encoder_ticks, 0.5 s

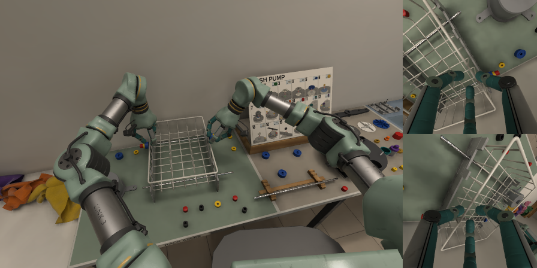R joints 87 4 -74 60 -110 96 109, 583 108 1029, -6 50 -87, -10 86 50, 25, tips 0 -21 146, 18 11 146, -17 10 146. L joints 92 43 -78 68 -141 130 73, 591 364 1033, 0 0 -100, -10 99 0, 26, tips 0 21 147, 19 -10 147, -19 -10 147. Torso joints 367. Base. Camera 42 176 1571, 72 -3 -69, -6 -100 -2
3042,2096,1210,2728,801,3139,3286,25,0,-21,146,18,11,146,-17,10,146,3099,2542,1165,2820,448,3526,2881,26,0,21,147,19,-10,147,-19,-10,147,367,0,0,2048

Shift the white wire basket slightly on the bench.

3038,2093,1210,2727,799,3132,3288,25,0,-21,146,18,11,146,-18,10,146,3095,2542,1167,2821,447,3523,2884,26,0,21,147,19,-10,147,-19,-10,147,367,0,0,2048
